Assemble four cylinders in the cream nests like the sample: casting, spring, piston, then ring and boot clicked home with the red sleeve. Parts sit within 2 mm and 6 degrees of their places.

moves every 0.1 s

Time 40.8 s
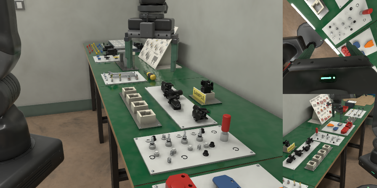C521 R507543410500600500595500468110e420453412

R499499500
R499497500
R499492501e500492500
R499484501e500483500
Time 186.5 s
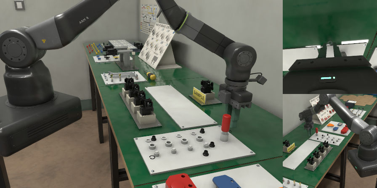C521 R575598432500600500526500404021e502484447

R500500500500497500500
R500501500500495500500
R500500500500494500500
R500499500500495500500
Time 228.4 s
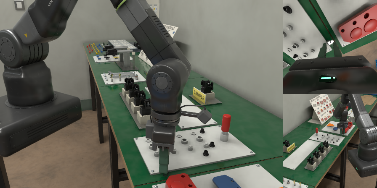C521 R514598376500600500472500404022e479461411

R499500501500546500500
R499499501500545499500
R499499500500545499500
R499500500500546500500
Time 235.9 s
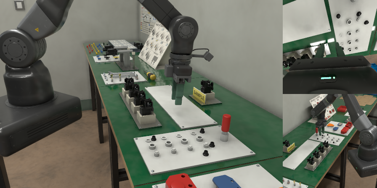C521 R532578435496600499511500401036e474449450

R546498474500500498500
R546497473500500498500
R545497473500500498500
R544498474500500498500
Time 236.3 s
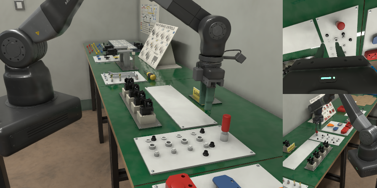C521 R553577422498600500511500401036e484458443

R541498476500500498500
R531498482
R519498489
R508498495500500499500
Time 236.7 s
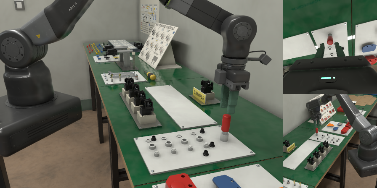C521 R565577415499600500511500401036e491467439

hold
R499499500
hold
hold
R499508500
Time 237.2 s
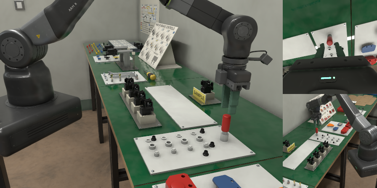C521 R565577415500600500511500401036e491467438

R499518500
R499524500
R499525500
R499520500
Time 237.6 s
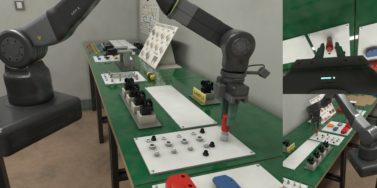C521 R565588415500600500511500401036e495472438

R499513500
R499506500
hold
hold
R498499501500500499477
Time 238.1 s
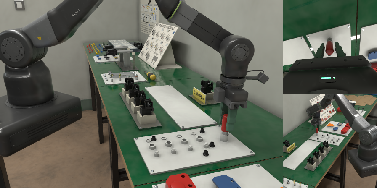C521 R565590415500600500511500401036e496474438

hold
R499499500500500500500
hold
hold
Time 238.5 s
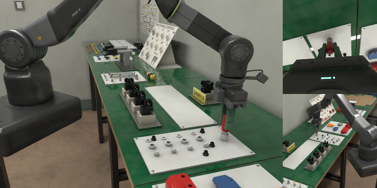C521 R565590415500600500511500401023e496474438

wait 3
R499495500
R499490500
R499485500
R499479500
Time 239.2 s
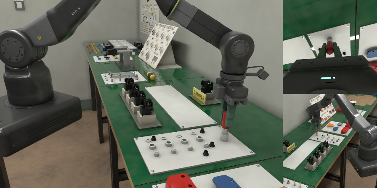C521 R565587415500600500511500401023e495472438

R499465500
R497452501
R491452509
R484462519499500500500
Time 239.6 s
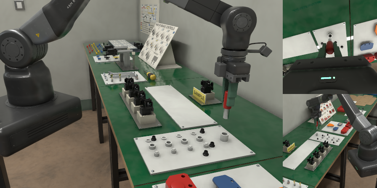C521 R564569417500600500511500401023e487462440

R475478531498500500500
R468492540
R466499543499500500500
R466500543498500500500
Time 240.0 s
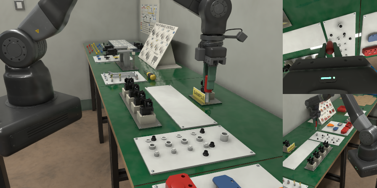C521 R552564433501600497511497401023e477451448

R466499543
R465499544499500500500
R465499543498500500500
R465499543
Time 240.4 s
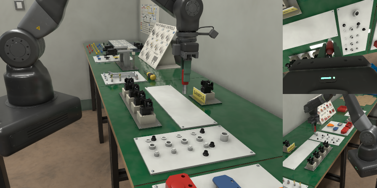C521 R537564452501600494511494401023e466444458

R466499543499500500500
R466499543499500500500
R465499543499500500500
R465499543499500500500
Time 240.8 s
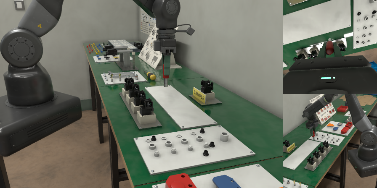C521 R522564472501600492511492401023e457440467

R465499542498500500500
R466499542
R466499543499500500500
R465499543499500500500
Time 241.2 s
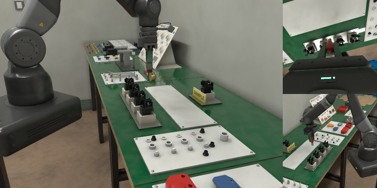C521 R507564491501599489511489401023e448438476

R465499543499500500500
R466500542499500500500
R468503540499500500500
R471507536499500500500
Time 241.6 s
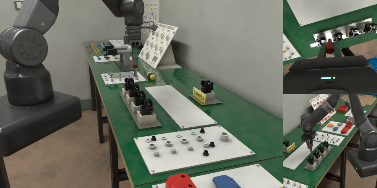C521 R493564510502599487511486401023e440438484

R483513522
R494516507
R500511499
hold
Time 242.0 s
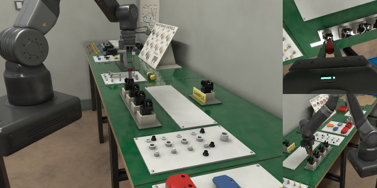C521 R489570516502599486510486402023e440440490

hold
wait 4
R500499499
hold
hold
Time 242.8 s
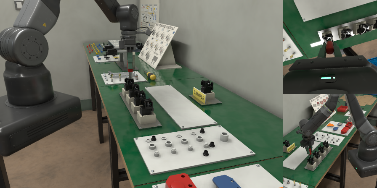C521 R489570515502599486511486402023e440440490

hold
R499502499
R499505499
R499507499
R499507499
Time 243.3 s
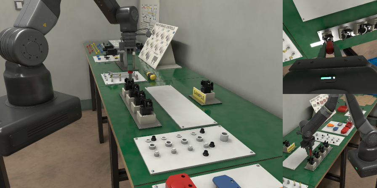C521 R489572515502599486510486402023e441441491

R499506499
R500504499
R500502499503500501500
R500501498506500501500
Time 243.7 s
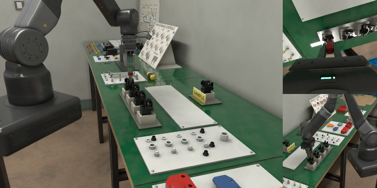C521 R489575515501599488511488401023e443442492

R499500496509500501500
R499500495510500501500
R500502496
R500503498502500500500
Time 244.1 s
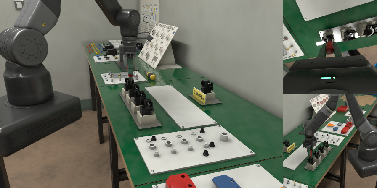C521 R489575514500600500511500401023e443441488

R499504500
R499504499
hold
hold
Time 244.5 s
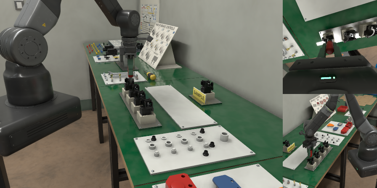C521 R489576514500600500511500401023e444441488

R499500499
R499495499
R499487500
R500479497499500500500
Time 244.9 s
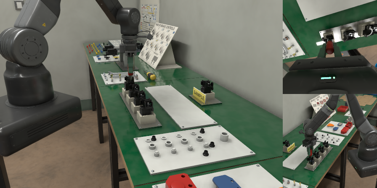C521 R489573514500600500511500401023e442440486

R504479483497500500500
R509482468494500499500
R512490458491500499500
R512498457490500499500
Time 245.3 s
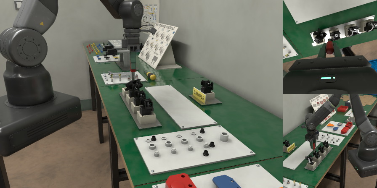C521 R493567499501600490511490401023e441436480

R508506470493500499500
R503511486
R500509496
R500503499
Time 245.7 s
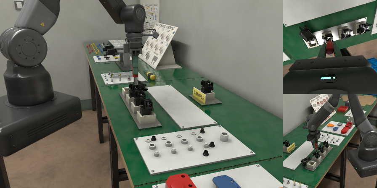C521 R495570494501599486511486402023e444438480

hold
hold
hold
hold
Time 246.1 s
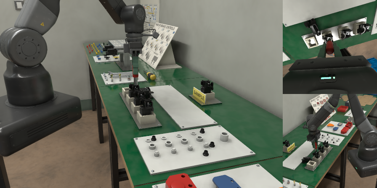C521 R495570494501599486511486402023e444438480

hold
hold
hold
R499502500
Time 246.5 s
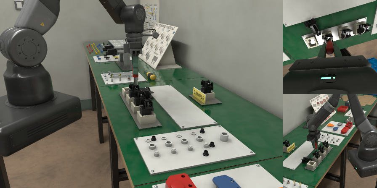C521 R495570494501599486511486402023e444438480

R499505500
R499507499
R499507499
R499506499
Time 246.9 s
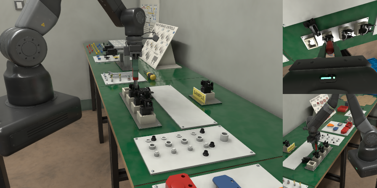C521 R495574494501599486511486402023e446439481

R499505499
R499503499503500500500
R499501498506500500500
R499500496509500501500
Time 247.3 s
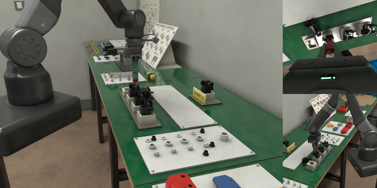C521 R495575493501600492511492401023e447439481

R500500496510500501500
R500501497507500500500
R499503498502500500500
R499504500
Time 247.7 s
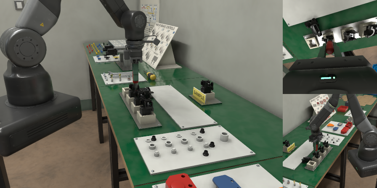C521 R495576492500600500511500401023e448439477

R499504500
hold
hold
R499500500
R499495500
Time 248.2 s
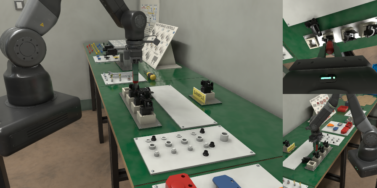C521 R495576492500600500511500401023e448439478

R499487500
R500480497
R504479483497500500500
R509482468494500500500
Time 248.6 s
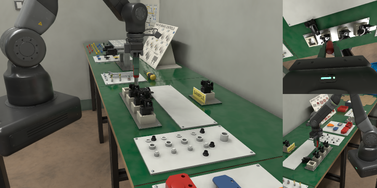C521 R496568487500600497511497401023e444436473

R512490459491500499500
R512498457490500498500
R508507470493500499500
R503512486
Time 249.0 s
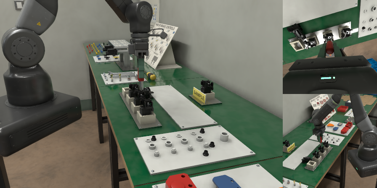C521 R501569472501599486511486402023e446435469

R500509496
hold
hold
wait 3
R498499501
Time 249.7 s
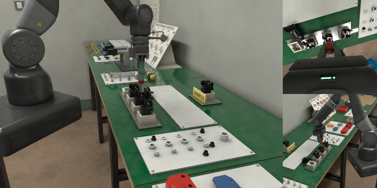C521 R501570472501599486511486402023e448436470

hold
hold
hold
R499503500
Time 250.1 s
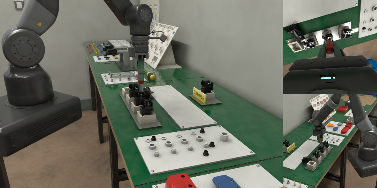C521 R501570472501599486511486402023e448436470

R499506500
R499507499
R499507499
R499506499
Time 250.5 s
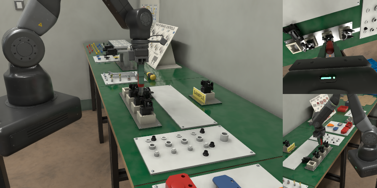C521 R501574472501599486511486402023e451438471

R499504499
R499502499503500500500
R500501499506500500500
R500500497509500500500
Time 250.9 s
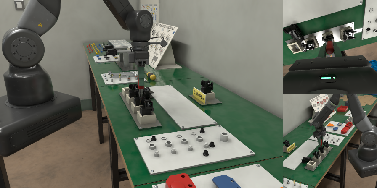C521 R501575471501600492511492401023e452438470

R499501496510500501500
R499502497506500501500
R499503499
R499504500500500500500
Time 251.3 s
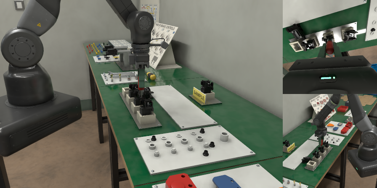C521 R501576470500600500511500401023e453438467

R499505500
hold
hold
R499500500
R499495500
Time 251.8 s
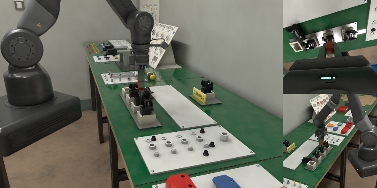C521 R501576470500600500511500401023e453438467

R499487500
R500480497
R504479484497500500500
R508483469494500499500
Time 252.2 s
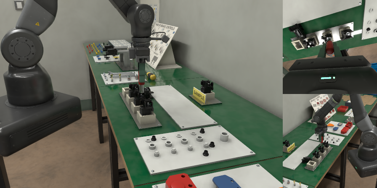C521 R502569467500600498511498401023e448435464

R512490459491500499500
R512498457490500499500
R508507470493500499500
R503512487
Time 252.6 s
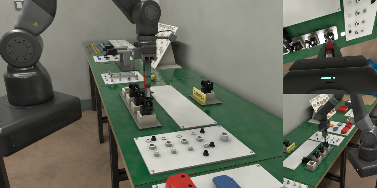C521 R506568451501599487511487401023e451436460

R500508497
R499502499
hold
hold
